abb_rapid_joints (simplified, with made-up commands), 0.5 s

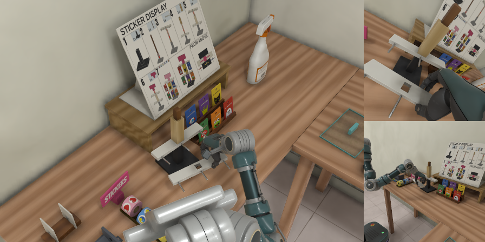R joints -13 25 60 111 40 -85 -9, 303 -562 112, 5 3 -100, 86 -51 3, 32, tips 15 22 124, 23 69 126, 7 69 125, -10 40 59, -21 40 54. Torso joints 814. Base. Camera -68 234 1209, 36 -59 -72, -86 -51 -1
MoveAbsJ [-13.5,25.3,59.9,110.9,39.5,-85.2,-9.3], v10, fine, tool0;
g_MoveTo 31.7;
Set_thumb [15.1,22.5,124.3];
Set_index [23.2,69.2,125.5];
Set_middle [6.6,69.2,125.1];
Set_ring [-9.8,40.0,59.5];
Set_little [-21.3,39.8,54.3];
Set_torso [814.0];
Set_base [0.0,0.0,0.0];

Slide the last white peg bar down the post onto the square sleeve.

MoveAbsJ [-6.6,43.4,59.3,106.8,50.2,-98.6,-7.1], v300, fine, tool0;
g_MoveTo 17.1;
Set_thumb [18.1,52.7,114.3];
Set_index [21.5,53.6,121.3];
Set_middle [5.8,54.3,119.8];
Set_ring [-9.8,41.3,56.7];
Set_little [-21.6,41.7,51.2];
Set_base [0.0,-0.2,0.0];
